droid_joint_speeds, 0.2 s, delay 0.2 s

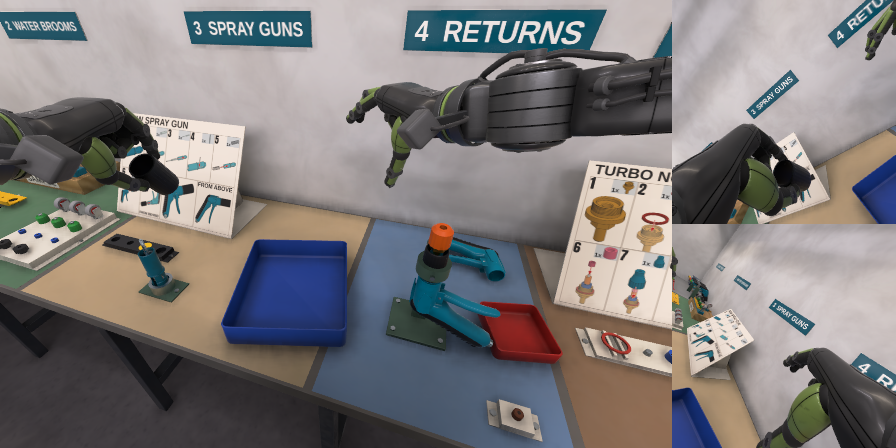R joints 162 45 -146 121 53 -26 86, 519 -160 1119, 55 19 -81, 77 27 58, 96, tips 15 -12 123, 23 106 124, 6 106 126, -10 40 66, -21 40 59. L joints 88 55 -53 121 56 -69 45, 515 159 1117, 55 -18 -82, -76 29 -58, 19, tips 15 -23 124, 14 -69 126, 7 -45 63, -10 -43 56, -22 -42 51. Torso joints 298. Base. Head -11 35. Camera 107 -19 1284, 80 -16 -58, -20 -98 0

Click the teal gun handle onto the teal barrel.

[0.00, 0.01, -0.01, 0.00, 0.00, 0.00, 0.00, 0.00, 0.000, 0.000, 0.000, 0.000, 0.000, 0.000, 0.000, 0.000, 0.000, 0.000, 0.000, 0.000, 0.000, 0.000, 0.000, 0.00, -0.01, 0.00, 0.00, 0.00, -0.01, 0.00, 0.96, 0.000, 0.000, 0.000, 0.000, 0.000, 0.000, 0.000, 0.000, 0.000, 0.000, 0.000, 0.000, 0.000, 0.000, 0.000, 0.000, 0.000, 0.001, -0.01, 0.00, 0.00]
